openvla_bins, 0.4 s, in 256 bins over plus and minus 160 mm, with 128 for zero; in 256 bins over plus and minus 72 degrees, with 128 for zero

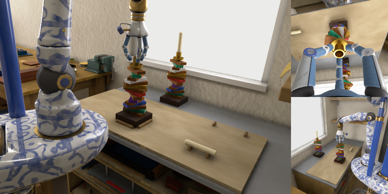R -38 -164 967, -5 93 36, -25 -36 90, 38, tips 0 -27 147, 23 13 146, -23 13 146. Base. Camera 499, 5 -93 -36

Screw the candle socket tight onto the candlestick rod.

128 129 128 132 51 98 68 128 128 128 128 128 128 128 128 128 128 128 128
